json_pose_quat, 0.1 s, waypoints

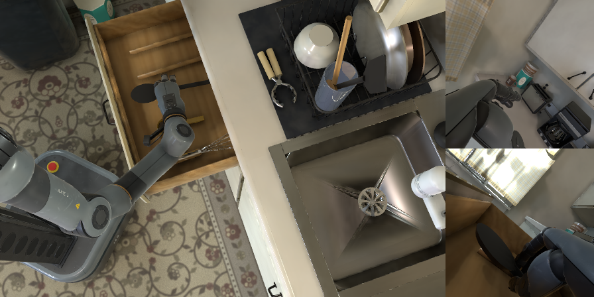R 473 -287 63, 43 29 -85, 64 56 52, 8, tips 18 34 123, 24 57 125, 6 58 124, -13 57 121. L 572 66 581, 27 -90 -34, -94 -32 12, 96, tips 17 13 122, 29 -106 124, 6 -107 125, -18 -107 121. Camera 72 -680 1407, 23 11 -97, 44 -90 0
{"right": {"position": [0.473, -0.287, 0.063], "rotation": [0.137, 0.405, 0.874, 0.232], "gripper": 0.008, "thumb": [0.018, 0.034, 0.123], "index": [0.024, 0.057, 0.125], "middle": [0.006, 0.058, 0.124], "ring": [-0.013, 0.057, 0.121]}, "left": {"position": [0.572, 0.066, 0.581], "rotation": [0.371, 0.685, -0.448, 0.438], "gripper": 0.096, "thumb": [0.017, 0.013, 0.122], "index": [0.029, -0.106, 0.124], "middle": [0.006, -0.107, 0.125], "ring": [-0.018, -0.107, 0.121]}}

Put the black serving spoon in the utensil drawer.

{"right": {"position": [0.478, -0.287, 0.043], "rotation": [0.146, 0.377, 0.892, 0.203], "gripper": 0.000, "thumb": [0.018, 0.046, 0.119], "index": [0.024, 0.051, 0.122], "middle": [0.006, 0.056, 0.123], "ring": [-0.014, 0.055, 0.121]}, "left": {"position": [0.571, 0.066, 0.581]}}
